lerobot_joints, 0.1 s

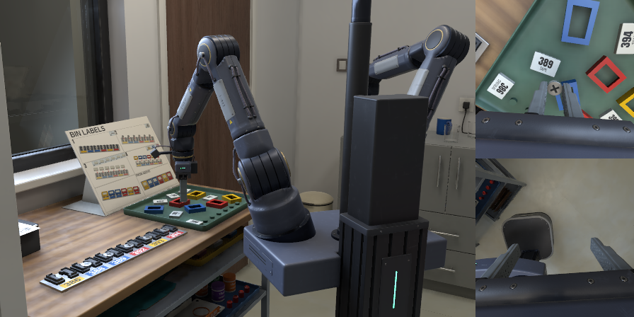R joints -14 -4 -15 111 -22 74 6, 337 -290 223, 0 0 -100, 0 -100 0, 110. L joints -13 27 -34 107 -6 43 63, 425 324 64, 1 0 -100, 97 -23 1, 23. Torso joints 488. Base. Camera -1039 678 523, 92 -34 -22, -34 -94 0
{"right_j1.pos": -14.4, "right_j2.pos": -3.8, "right_j3.pos": -14.7, "right_j4.pos": 111.0, "right_j5.pos": -21.9, "right_j6.pos": 73.8, "right_j7.pos": 6.1, "right_grip.pos": 100, "left_j1.pos": -12.7, "left_j2.pos": 27.4, "left_j3.pos": -34.4, "left_j4.pos": 106.9, "left_j5.pos": -5.6, "left_j6.pos": 43.4, "left_j7.pos": 62.6, "left_grip.pos": 21, "t1.pos": 488.0, "forward.pos": 0.0, "left.pos": 0.0, "turn_left.pos": 0.0}

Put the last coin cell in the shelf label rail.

{"right_j1.pos": -14.4, "right_j2.pos": -3.8, "right_j3.pos": -14.7, "right_j4.pos": 111.0, "right_j5.pos": -21.9, "right_j6.pos": 73.8, "right_j7.pos": 6.1, "right_grip.pos": 100, "left_j1.pos": -9.0, "left_j2.pos": 22.9, "left_j3.pos": -37.8, "left_j4.pos": 110.8, "left_j5.pos": -6.6, "left_j6.pos": 42.1, "left_j7.pos": 61.0, "left_grip.pos": 14, "t1.pos": 488.0, "forward.pos": 0.0, "left.pos": 0.0, "turn_left.pos": 0.0}
